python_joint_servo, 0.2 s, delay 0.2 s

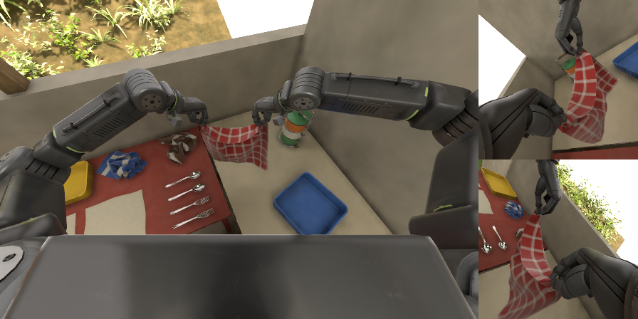R joints 90 46 -97 116 67 -51 32, 493 -73 1178, 1 0 -100, 70 71 1, 0, tips 13 39 102, 20 46 105, 5 46 104, -8 36 47, -18 35 43. L joints 55 51 -55 119 64 -70 15, 491 131 1178, 1 0 -100, -72 69 -1, 0, tips 14 -46 99, 20 -45 104, 4 -44 103, -9 -36 47, -18 -35 43. Torso joints 930. Base. Head 0 60. Camera 120 0 1583, 50 0 -87, 0 -100 0
right.servo_j([1.571, 0.811, -1.687, 2.030, 1.174, -0.888, 0.564])
right.gripper.move(0.000)
right.move_thumb(0.013, 0.039, 0.102)
right.move_index(0.020, 0.046, 0.105)
right.move_middle(0.005, 0.046, 0.104)
right.move_ring(-0.008, 0.036, 0.047)
right.move_little(-0.018, 0.035, 0.043)
left.servo_j([0.964, 0.889, -0.953, 2.068, 1.119, -1.214, 0.266])
left.gripper.move(0.000)
left.move_thumb(0.014, -0.046, 0.099)
left.move_index(0.020, -0.045, 0.104)
left.move_middle(0.004, -0.044, 0.103)
left.move_ring(-0.009, -0.036, 0.047)
left.move_little(-0.018, -0.035, 0.043)
torso.move(0.930)
base.move(0.000, 0.000, 0.000)
head.move(0.000, 1.046)

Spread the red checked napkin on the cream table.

right.servo_j([1.551, 0.762, -1.652, 1.821, 1.212, -0.766, 0.370])
right.move_thumb(0.015, 0.055, 0.094)
right.move_index(0.018, 0.038, 0.101)
right.move_middle(0.005, 0.037, 0.100)
right.move_ring(-0.009, 0.036, 0.047)
right.move_little(-0.018, 0.035, 0.042)
left.servo_j([1.002, 0.796, -0.961, 1.972, 0.928, -1.206, 0.348])
left.move_thumb(0.019, -0.072, 0.079)
left.move_index(0.016, -0.027, 0.095)
left.move_middle(0.004, -0.028, 0.093)
head.move(0.002, 1.046)
